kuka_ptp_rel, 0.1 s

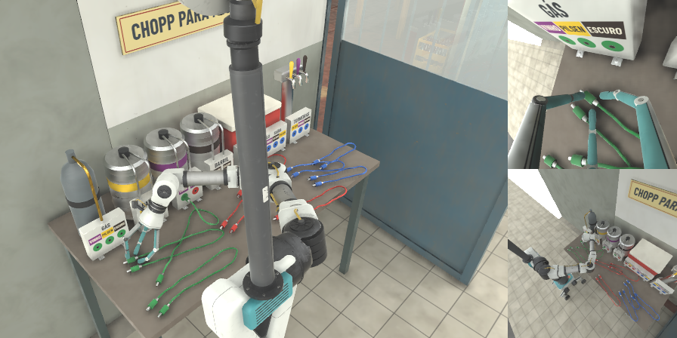R joints 80 38 -81 87 -86 62 -33, 613 14 820, 11 50 -86, -20 -84 -51, 34, tips 0 -23 199, 20 12 199, -20 12 199. Torso joints 270. Base. Camera -385 424 1973, 56 -56 -61, -70 -71 1

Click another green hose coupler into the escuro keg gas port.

PTP_REL {A1 -0.10, A2 -0.13, A3 -0.01, A4 -0.29, A5 0.02, A6 -0.04, A7 -0.20}
GRIP(34.8)
